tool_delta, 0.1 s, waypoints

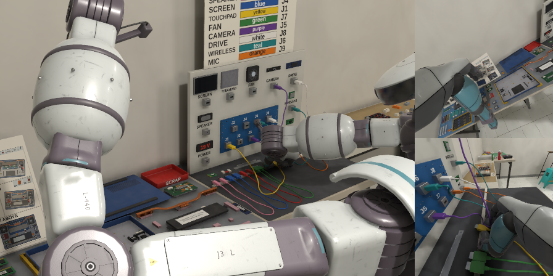R 251 884 1915, -29 82 50, 88 3 46, 6, tips 23 40 132, 26 78 135, 9 54 93. L -241 404 1095, 0 100 0, 63 0 -78, 119, tips 21 14 152, 30 -130 154, 6 -130 154. Base. Camera 887, 1 38 93, 100 -1 0

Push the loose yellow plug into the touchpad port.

R500500503500500499498t501502501i500497500m500500499 L500499500 B500500500
